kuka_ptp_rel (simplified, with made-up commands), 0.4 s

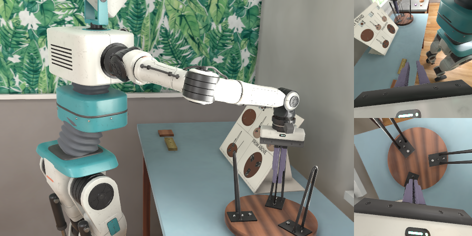R joints 17 88 -28 80 -90 78 132, 360 -616 122, 0 0 -100, -63 78 0, 4. L joints 80 73 -75 106 130 -78 111, 386 204 288, -13 -70 -71, -98 18 0, 24. Torso joints 392. Base. Camera -637 -1308 666, 61 74 -29, 77 -63 3

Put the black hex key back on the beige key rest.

R: PTP_REL {A1 0.34, A2 1.12, A3 0.44, A4 0.68, A5 0.77, A6 0.86, A7 -11.94}
R: GRIP(0.3)
